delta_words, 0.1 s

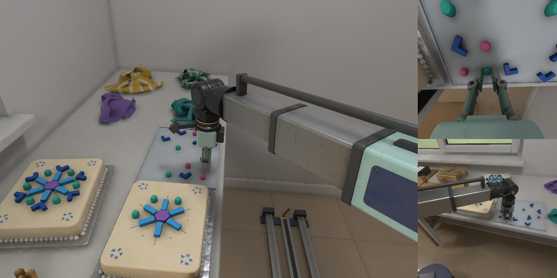R 9 517 664, 0 100 0, 7 0 100, 16. Base. Camera 538, 2 54 84, 100 -3 0

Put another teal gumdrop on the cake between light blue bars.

R up 3 close 2 B500500500
